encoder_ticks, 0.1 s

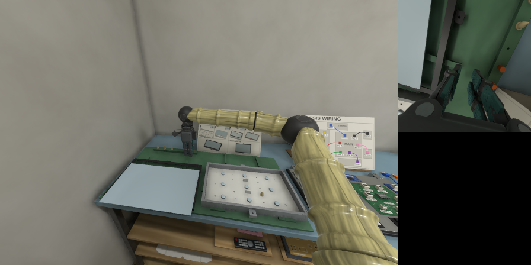R joints 104 29 81 91 -77 -89 -13, 790 -38 81, -1 -1 -100, 96 -28 -1, 25. Torso joints 486. Base. Head -8 27. Camera 141 -13 543, 88 -12 -46, -13 -99 0
3231,2375,2973,3085,1168,1040,1903,25,486,0,0,2048,1960,2359

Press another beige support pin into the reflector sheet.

3220,2309,2974,2993,1164,1044,1877,25,485,0,0,2048,1961,2359
